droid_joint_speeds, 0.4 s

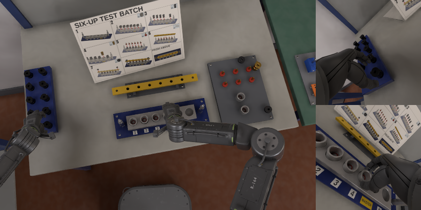R joints 87 36 -112 111 39 -61 88, 515 -83 32, -1 1 -100, 99 12 -1, 30, tips 13 17 104, 20 61 105, 5 60 105, -9 36 47, -18 35 43. L joints 103 80 -123 109 51 -46 61, 501 414 64, 0 0 -100, -97 -23 0, 51, tips 13 -7 104, 20 -71 105, 5 -72 105, -8 -33 56, -18 -33 50. Torso joints 750. Base. Camera 264 -34 1170, 25 -1 -97, -6 -100 0

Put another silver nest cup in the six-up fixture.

[0.19, 0.15, 0.05, -0.07, 0.29, 0.05, -0.24, 0.34, 0.000, -0.034, 0.000, 0.000, 0.033, 0.000, 0.000, 0.034, 0.000, 0.001, -0.003, 0.008, -0.001, -0.004, 0.007, 0.00, 0.00, 0.00, 0.00, 0.00, 0.00, 0.00, 0.36, 0.000, 0.000, 0.000, 0.000, 0.000, 0.000, 0.000, 0.000, 0.000, 0.000, 0.000, 0.000, 0.000, 0.000, 0.000, 0.000, 0.000, 0.000, 0.000]
